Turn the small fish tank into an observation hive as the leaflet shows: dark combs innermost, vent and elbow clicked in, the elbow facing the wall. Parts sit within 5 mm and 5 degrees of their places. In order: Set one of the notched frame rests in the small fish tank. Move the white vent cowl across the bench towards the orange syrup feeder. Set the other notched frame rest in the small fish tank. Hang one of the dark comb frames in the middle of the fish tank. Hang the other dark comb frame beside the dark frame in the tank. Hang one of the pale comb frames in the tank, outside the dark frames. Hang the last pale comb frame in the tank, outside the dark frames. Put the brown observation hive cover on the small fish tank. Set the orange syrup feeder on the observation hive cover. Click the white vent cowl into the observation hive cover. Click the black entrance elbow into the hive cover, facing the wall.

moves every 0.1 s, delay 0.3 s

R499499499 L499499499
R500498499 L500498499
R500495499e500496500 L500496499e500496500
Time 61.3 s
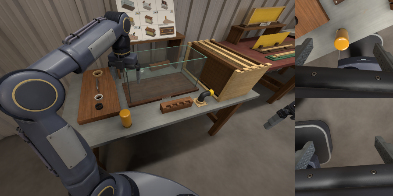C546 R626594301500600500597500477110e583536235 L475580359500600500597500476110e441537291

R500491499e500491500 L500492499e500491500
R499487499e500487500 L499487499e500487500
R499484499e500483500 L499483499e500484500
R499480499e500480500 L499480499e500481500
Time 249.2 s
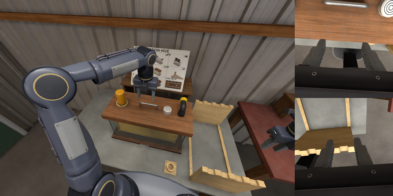C546 R631624296500600500597500476036e587538237 L492607357501600500597499475064e436542298

L446501496
L445501496
L445501496
L444500496500500501500
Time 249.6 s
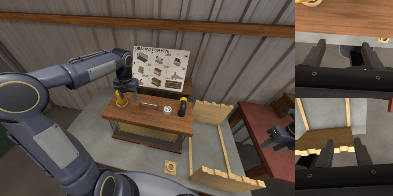C546 R631624296500600500597500476036e587538237 L469608355501600500597499475064e429539286

L445500496
L450500496
L457500496
L468500497
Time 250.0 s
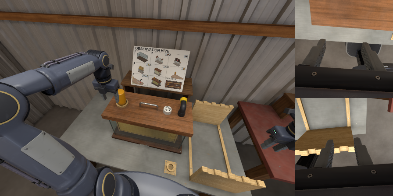C546 R631624296500600500597500476036e587538238 L445609354501600500597499475064e426538278

L482500498
hold
hold
hold
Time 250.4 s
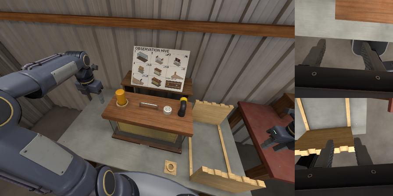C546 R631624297500600500597500476036e587538238 L429609353501600500597500475064e426537276

hold
hold
L501499499
hold
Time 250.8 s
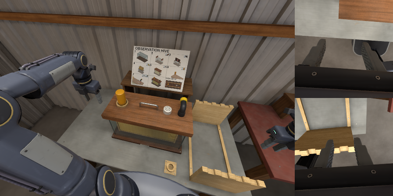C546 R631624296500600500597500476036e587538238 L429609353500600500597500475064e426537276

hold
hold
hold
hold
hold
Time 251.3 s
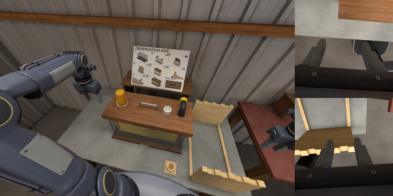C546 R631624296500600500597500476036e587538238 L429609353500600500597500475064e426537276

hold
hold
hold
hold
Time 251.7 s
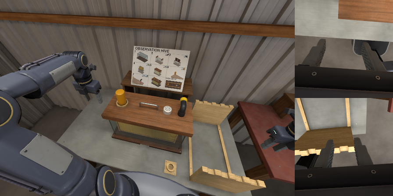C546 R631624296500600500597500476036e587538238 L429609353500600500597500475064e426537276

hold
hold
hold
hold
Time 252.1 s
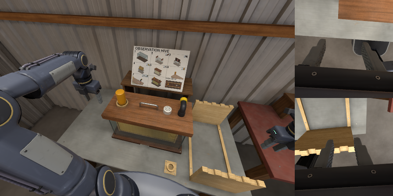C546 R631624296500600500597500476036e587538238 L429609353500600500597500475064e426537276

done
